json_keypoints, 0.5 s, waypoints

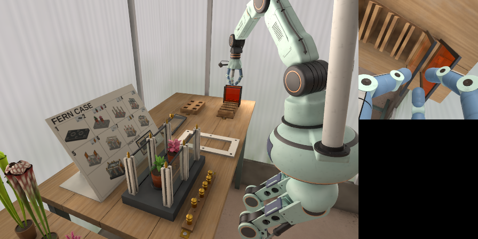R 301 -429 162, 0 0 -100, -1 -100 0, 22, tips 0 -19 147, 16 10 147, -17 10 147. Base. Camera 99 879 504, 37 -83 -42, -92 -40 -2
{"arm": {"points": [300.4, -429.9, 282.3, 300.6, -408.4, 162.4, 300.4, -450.4, 162.2], "thumb": [0.0, -18.9, 146.5], "index": [16.2, 9.5, 146.5], "middle": [-16.6, 9.8, 146.8]}, "base": [0.0, 0.0, 0.000]}

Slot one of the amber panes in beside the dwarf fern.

{"arm": {"points": [300.5, -427.6, 252.7, 300.6, -407.3, 132.6, 300.0, -449.5, 132.9], "index": [15.9, 9.8, 146.6], "middle": [-16.7, 9.9, 146.9]}}
